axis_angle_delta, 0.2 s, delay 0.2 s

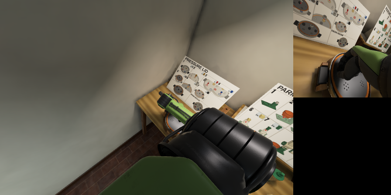R 285 -430 81, 0 -1 -100, -45 -89 1, 20, tips 15 28 124, 24 63 126, 6 64 126, -10 42 56. Base. Head -37 54. Camera 108 -44 785, 46 -35 -81, -61 -80 0

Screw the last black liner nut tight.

position: 0.0 -0.1 0.0; rotation: 0.03 0.00 1.00 39.4; gripper: 3.3; thumb: -0.1 -0.7 0.0; index: 0.0 0.8 0.0; middle: 0.0 0.8 0.0; ring: 0.0 -0.1 0.3
base: 0.0 0.0 0.0
